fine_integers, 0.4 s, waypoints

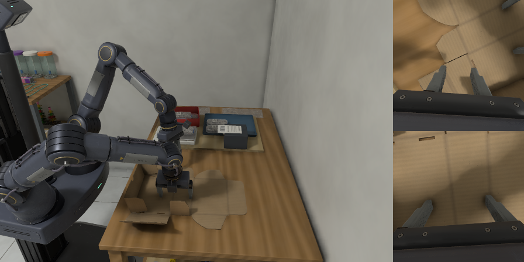R 534 10 17, -4 26 -96, 99 14 0, 102. L 485 169 81, 16 -11 -98, -35 -94 5, 46. Base. Camera 791 -771 741, -19 85 -48, 98 22 0
53373,992,1674,-19233,-22082,-2611,10159,48459,16884,8146,29996,-5288,2725,4561,0,0,0

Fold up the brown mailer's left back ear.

53021,1149,56,-19273,-22044,-2645,10242,51249,18159,5806,30496,-933,2837,5162,4,19,0
